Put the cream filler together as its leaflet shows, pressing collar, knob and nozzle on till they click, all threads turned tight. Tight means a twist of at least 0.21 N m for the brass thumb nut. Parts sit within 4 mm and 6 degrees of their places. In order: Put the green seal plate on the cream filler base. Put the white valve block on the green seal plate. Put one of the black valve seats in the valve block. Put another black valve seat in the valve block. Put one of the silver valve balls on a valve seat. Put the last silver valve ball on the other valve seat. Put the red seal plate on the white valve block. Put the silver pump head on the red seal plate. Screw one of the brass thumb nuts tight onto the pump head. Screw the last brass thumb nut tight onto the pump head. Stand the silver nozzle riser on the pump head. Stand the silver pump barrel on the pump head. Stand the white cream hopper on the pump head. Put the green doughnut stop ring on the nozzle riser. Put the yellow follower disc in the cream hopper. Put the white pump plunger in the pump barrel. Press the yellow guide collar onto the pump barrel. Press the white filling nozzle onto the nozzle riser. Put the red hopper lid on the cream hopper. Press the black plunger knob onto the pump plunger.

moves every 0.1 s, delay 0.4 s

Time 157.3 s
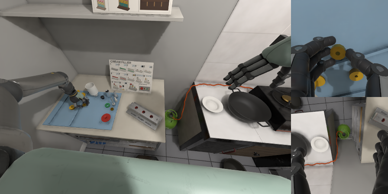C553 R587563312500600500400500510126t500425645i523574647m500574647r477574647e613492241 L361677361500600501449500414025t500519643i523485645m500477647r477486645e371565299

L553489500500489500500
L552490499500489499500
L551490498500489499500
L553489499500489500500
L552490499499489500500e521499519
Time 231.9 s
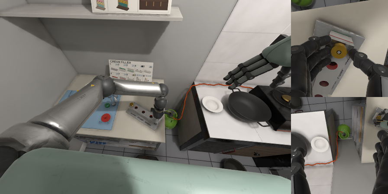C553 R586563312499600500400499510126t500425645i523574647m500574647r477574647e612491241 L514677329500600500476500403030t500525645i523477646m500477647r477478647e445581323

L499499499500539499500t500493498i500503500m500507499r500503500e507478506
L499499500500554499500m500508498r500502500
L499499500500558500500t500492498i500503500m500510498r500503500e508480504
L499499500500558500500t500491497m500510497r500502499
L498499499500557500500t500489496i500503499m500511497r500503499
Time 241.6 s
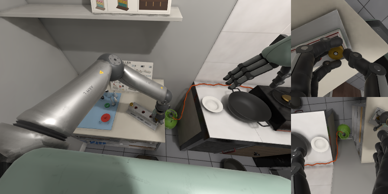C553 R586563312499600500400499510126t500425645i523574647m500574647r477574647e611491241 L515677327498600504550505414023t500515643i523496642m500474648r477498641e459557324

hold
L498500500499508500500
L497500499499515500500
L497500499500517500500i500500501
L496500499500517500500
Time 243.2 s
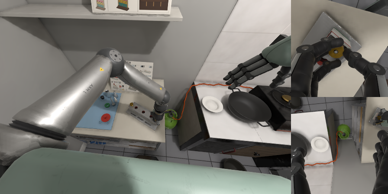C553 R586563312499600500400499510126t500425645i523574647m500574647r477574647e612491242 L514677327499600505506505400023t500515644i523498641m500474648r477498641e461553324

L499497499t500508500i500487503m500496499r500489503
L499497499t500511500i500482504m500494498r500481504
L499496499t500512501i500480504m500494499r500479504
Lm500497499
L499498500i500491501m500500499r500491501
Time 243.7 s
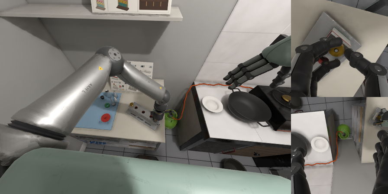C553 R586563312499600500400499510126t500425645i523574647m500574647r477574647e612491241 L514676327500600505506505400029t500518644i523495641m500471648r477496641e460551324

Lm500502500
Lm500503500
Lt500501500m500503500
Lt500501500i500499501r500498501
Lt500507502i500488503m500495502r500488503
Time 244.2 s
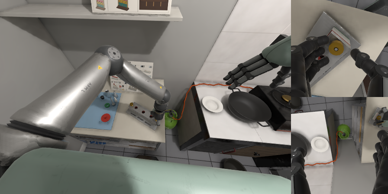C553 R586563312499600500400499510126t500425645i523574647m500574647r477574647e612491241 L514675327500600505506505400047t500530645i523473646m500466647r477473646e460551324

Lt500521504i500466502m500481503r500466502
Lt500535502i500447494m500468502r500447494
Lt500534499i500444482m500466498r500444482
Lt500527496i500466485m500476496r500467486
Lr500485491
Li500491493m500495499r500491493
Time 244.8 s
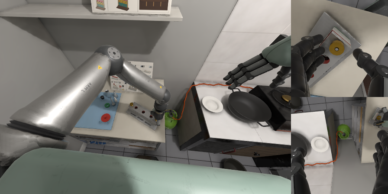C553 R586563312499600500400499510126t500425645i523574647m500574647r477574647e612491241 L514675327500600505506505400059t500538647i523457649m500462649r477457650e460551324

Li500493494r500492494
L497499499500499500500t500500499i500494495m500503500
L491498503500494500500t500495500m500507500
L483496509500487500500t500492500m500509500
L471494515499479499500t500490500m500509500
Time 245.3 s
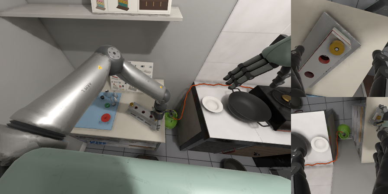C553 R586563312499600500400499510126t500425645i523574647m500574647r477574647e612491241 L514675327500600505506505400126t500573646i523403634m500427646r477403634e460551324

L460493520499472499500t500490500m500510500
L454492524500467500500t500492500m500510500
L453491525500465500500t500493500m500511500
L454491524499465499500t500494500m500511500
L454492524499465499500t500494499m500511499
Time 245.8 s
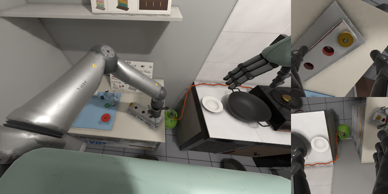C553 R586563312499600500400499510126t500425645i523574647m500574647r477574647e612491241 L509674330499600505520505402116t500568645i523397629m500435647r477397629e452550326

L455492524500467500500t500493499m500511499
L458493521500470500500t500492499m500511500
L468494516500477500500t500491500m500511501
L480496510500485500500t500491500m500512500
L490497505500492500500t500491500m500512500
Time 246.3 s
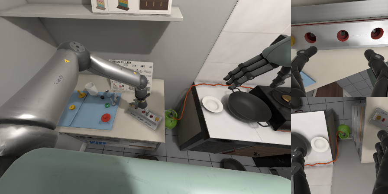C553 R586563312499600500400499510126t500425645i523574647m500574647r477574647e612491241 L482669345498600502579503438086t500556646i523397629m500453647r477397629e428549328

L497499500t500491500m500505500
Lt500491500m500504500
Lt500490500
Lt500489500m500502500
Lt500498499i500500501m500505499 B500507495
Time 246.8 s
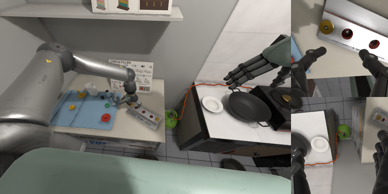C553 R587563312499600500400499510126t500425645i523574647m500574647r477574647e613491241 L468667353498600501596502472057t500545645i523397629m500470647r477397629e416549326

Lt500491498i500503503m500517495r500502502 B499520484
Lt500498500i500501501m500499500r500500499 B499535471
Lt500496500m500495501 B499547462
Lt500498501i500497497 B499554457
Lr500498498 B499553457
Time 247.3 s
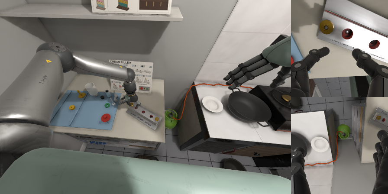C553 R586563312499600500400499510126t500425645i523574647m500574647r477574647e611491241 L467667353498600501596503472040t500532645i523397628m500474646r477397629e414549326

Lr500498498 B499547462
Li500496497 B500536471
B500520483
Li500498498r500498498
Lr500495496
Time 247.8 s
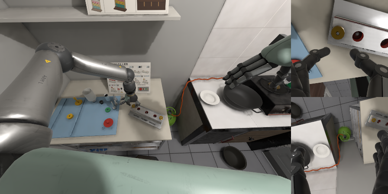C553 R586562312500600501400500510126t500425645i523574647m500574647r477574647e613491242 L467667353498600501596502472036t500528645i523400631m500475646r477401633e416549326

hold
Lr500494494
Lr500497497
Lr500497497
hold
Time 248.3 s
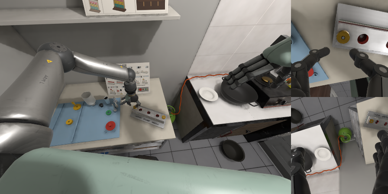C553 R587563312499600500400499510126t500425645i523574647m500574647r477574647e613491241 L468667353498600501596502472035t500528645i523397629m500475646r477403634e416549326

hold
hold
hold
L493499502500495500500
L484499507500489500500
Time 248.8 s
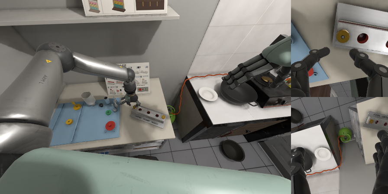C553 R587562312500600500400500510126t500425645i523574647m500574647r477574647e613491241 L468667353498600501596502472035t500528645i523397629m500475646r477400631e416549326

L473499513500481499500
L466499518500475499500
L460498521500471499500
L459498521500469500500
L457498522501467500500
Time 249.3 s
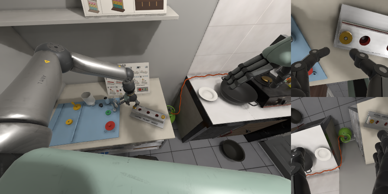C553 R586563312499600500400499510126t500425645i523574647m500574647r477574647e612491241 L464667355497600500598503480035t500528645i523397629m500475646r477400631e413550326

L458499522501468500500
L459498522501469499500
L459498521500469499500
L465500518500473500500
L472502515501478500500
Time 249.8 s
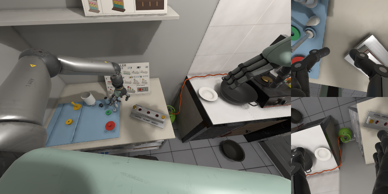C553 R587563312499600500400499510126t500425645i523574647m500574647r477574647e613491241 L446666365499600499596502529035t500528645i523397629m500475646r477400631e401553321

L483506509501487500500
L493510503500495501500
L499506500
hold
L500499498501500500500
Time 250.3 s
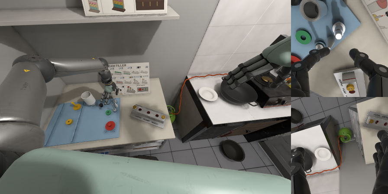C553 R587562312499600500400499510126t500425645i523574647m500574647r477574647e613491241 L424666377500600500563500578035t500528645i523397629m500475646r477400631e395557319

hold
hold
L499506500
L498513501
L497519501
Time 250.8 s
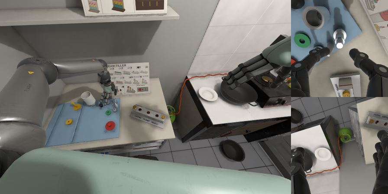C553 R586563312499600500400499510126t500425645i523574647m500574647r477574647e612491241 L421669378499600500559500581035t500528645i523397629m500475646r477400631e396559319

L497520501500499499500t500498500m500501501r500498498
L499518499t500494500m500504501
L500513499t500491500m500508500
L500507499t500489500m500510500
Lt500492500m500508500
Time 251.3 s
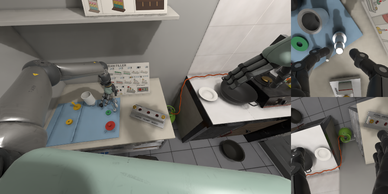C553 R587562312499600500400499510126t500425645i523574647m500574647r477574647e613491241 L421673379500600500559500581035t500528645i523397629m500475646r477400631e398562320

Lt500496499i500501501m500507498r500498498
Lt500493496i500506505m500513494r500501500
Lt500488495m500520491r500504503
L499499499t500488495i500506505r500505504
Lt500487495i500506505r500504503
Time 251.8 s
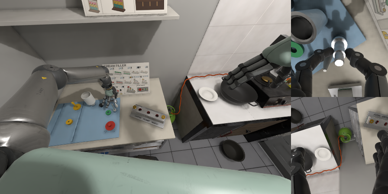C553 R587563312499600500400499510126t500425645i523574647m500574647r477574647e613491241 L421681379500600500558500581019t500519645i523397629m500482647r477400632e400566320

Li500506505r500503502
L500497498i500507505
L500490499
L500481499
L502470497500501500500i500503502r500498499
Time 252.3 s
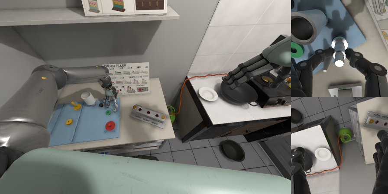C553 R587563312499600500400499510126t500425645i523574647m500574647r477574647e613491241 L420681379500600500558500581016t500518645i523405636m500484646r477409639e400566320

L507462495i500504502
L517460492500502500500e496474500
L527467487500503500500
L537477483499504500500i500504502
L544487480499505500500
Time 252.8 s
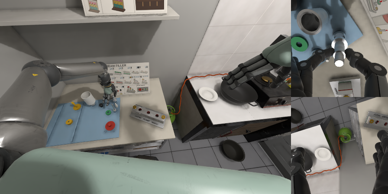C553 R587563312499600500400499510126t500425645i523574647m500574647r477574647e613491241 L421671378500600500559500581016t500518645i523412641m500484646r477412641e397562319

L546493479500506501500
L547495479500506500500i500503501
L547495478500506500500
L547496477500506500500i500503501
L547496478500506500500
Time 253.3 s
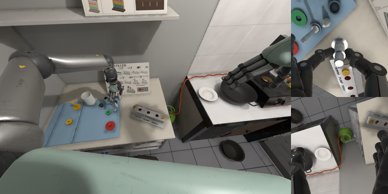C553 R587563312499600500400499510126t500425645i523574647m500574647r477574647e613491241 L440659371500600500565500576016t500518645i523418643m500484646r477411640e397552320

L547496478499506500500e531499510
L547495478499506499500e532498508
L546495479500505499500
L545496479500505500500
L547496478500506500500
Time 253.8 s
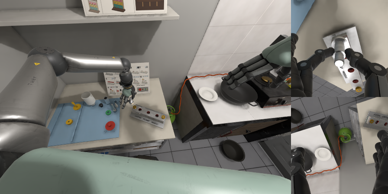C553 R586563312499600500400499510126t500425645i523574647m500574647r477574647e613491241 L466657359500600500573500568016t500518645i523422645m500484646r477411640e408552324

L547496479500506500500
L546496478500506500500
L544497479500505500500
L541500480501505499500
L532511484501504499500
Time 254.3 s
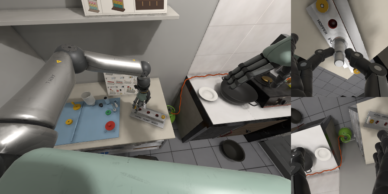C553 R586562312499600500400499510126t500425645i523574647m500574647r477574647e612491241 L490654349500600500579500561016t500518645i523422645m500484646r477411640e426551328

L522521489500503500500
L511523494
L503518497
L499509499
L498502499
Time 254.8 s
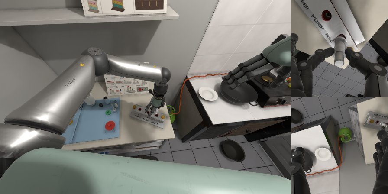C553 R586562312499600500400499510126t500425645i523574647m500574647r477574647e612491241 L514657339500600500585500553016t500518645i523422645m500484646r477411640e446554327

L498499499
hold
hold
hold
L499500499
